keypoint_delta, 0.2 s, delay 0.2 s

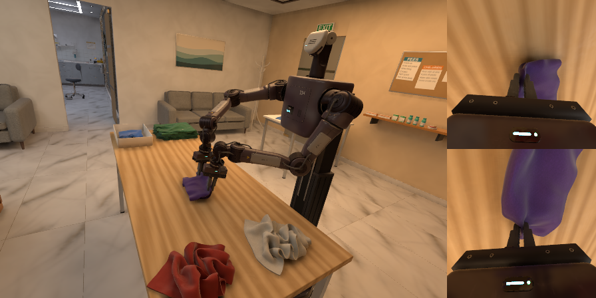R -70 569 1064, -12 99 -9, -80 -15 -59, 7. L -5 570 917, -14 99 -4, -97 -14 -20, 9. Base. Camera 1423, 4 36 93, 99 -11 0

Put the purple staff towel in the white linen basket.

R485442492481498492487497500 L491442490491496490481498493
